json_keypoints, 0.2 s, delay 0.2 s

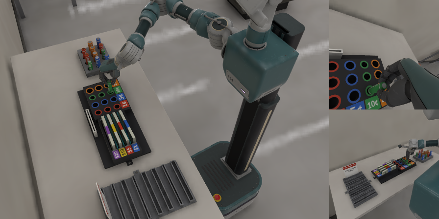R 475 -381 102, 2 -1 -100, 65 -76 2, 9, tips 15 35 124, 24 61 125, 5 58 125, -11 43 56, -22 42 51. Base. Camera 784 588 1179, -32 -52 -79, -86 51 1
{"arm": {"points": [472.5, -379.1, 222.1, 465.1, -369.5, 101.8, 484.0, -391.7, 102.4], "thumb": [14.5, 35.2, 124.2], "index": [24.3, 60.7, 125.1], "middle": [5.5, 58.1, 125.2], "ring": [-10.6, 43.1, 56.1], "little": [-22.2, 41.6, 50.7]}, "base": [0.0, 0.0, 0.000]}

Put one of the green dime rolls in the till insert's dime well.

{"arm": {"points": [473.0, -379.2, 195.6, 468.6, -373.2, 75.4, 481.5, -388.4, 75.8], "thumb": [16.0, 49.4, 119.8], "index": [22.4, 52.0, 122.1], "middle": [5.4, 51.4, 122.5], "ring": [-10.8, 43.4, 56.1], "little": [-21.9, 41.6, 50.6]}, "base": [-0.1, -0.2, 0.000]}
